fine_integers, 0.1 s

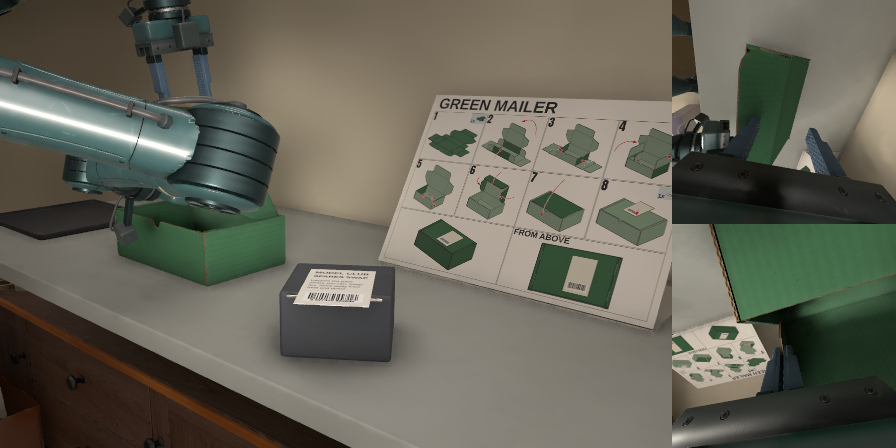R 505 -113 988, 95 -2 -30, 3 100 5, 2. L 525 12 1120, 16 -3 -99, 99 1 16, 64. Base. Camera -48 -865 1159, 70 67 -23, 69 -72 0
50461,-11307,98765,655,18720,217,232,52526,1155,112048,21186,21347,1409,6379,0,0,0

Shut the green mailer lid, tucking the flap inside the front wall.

50621,-11444,98710,753,18871,193,142,52096,1155,109101,21469,21641,926,6389,12,-18,-1
